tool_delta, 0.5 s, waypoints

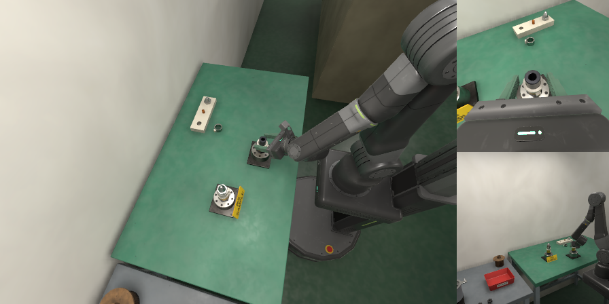R 97 716 435, -62 60 51, 63 0 78, 58. Base. Camera 1683, -5 88 48, 100 6 0

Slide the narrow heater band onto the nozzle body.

R563499501489507513500 B500500500
